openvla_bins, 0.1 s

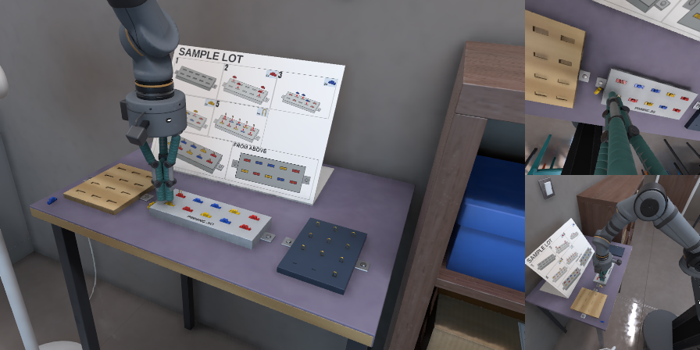R -189 36 775, -3 88 48, 83 -25 51, 2. Base. Camera 441, 4 -89 -46

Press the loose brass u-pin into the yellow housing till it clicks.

128 128 128 128 128 128 0 128 128 128
